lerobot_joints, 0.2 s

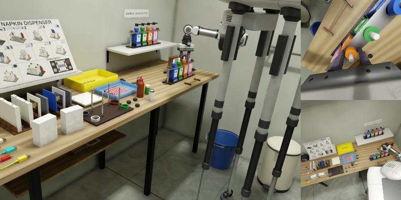R joints 70 86 -86 117 88 -95 66, 665 -88 134, 0 0 -100, 33 94 0, 43. Torso joints 650. Base. Camera -704 1291 581, 72 -58 -38, -60 -80 8
{"j1.pos": 70.3, "j2.pos": 85.9, "j3.pos": -86.4, "j4.pos": 117.5, "j5.pos": 87.9, "j6.pos": -95.0, "j7.pos": 66.2, "grip.pos": 39, "t1.pos": 650.0, "forward.pos": 0.0, "left.pos": 0.0, "turn_left.pos": 0.0}

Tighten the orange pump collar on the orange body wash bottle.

{"j1.pos": 70.3, "j2.pos": 85.9, "j3.pos": -86.7, "j4.pos": 117.5, "j5.pos": 87.9, "j6.pos": -94.7, "j7.pos": 36.7, "grip.pos": 39, "t1.pos": 651.6, "forward.pos": 0.0, "left.pos": 0.0, "turn_left.pos": 0.0}
